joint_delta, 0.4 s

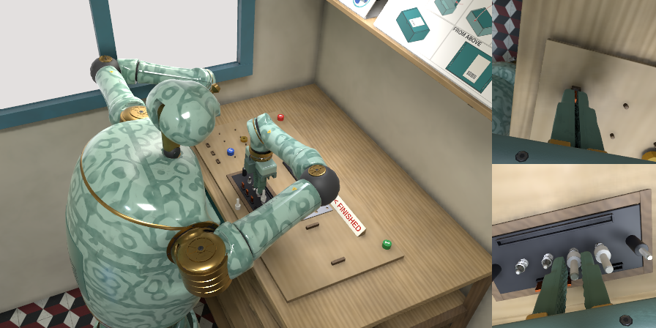R joints 113 -9 -99 88 -111 97 -114, 416 119 59, 0 0 -100, 1 -100 0, 16. L joints 93 99 -86 125 118 -99 -33, 366 454 33, 0 -1 -100, 100 2 0, 2. Torso joints 197. Base. Camera -89 -834 1080, 33 68 -65, 91 -41 2

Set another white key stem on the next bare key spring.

R535506523513522524495500 L500500500500500500500498 B500500500
